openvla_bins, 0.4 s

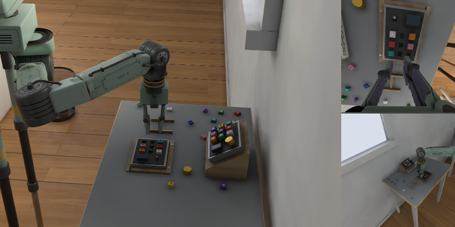R -52 40 1510, -2 85 53, -100 0 -4, 26. Base. Camera 1694, 2 -85 -52

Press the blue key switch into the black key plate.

178 103 177 128 88 104 55 128 128 128
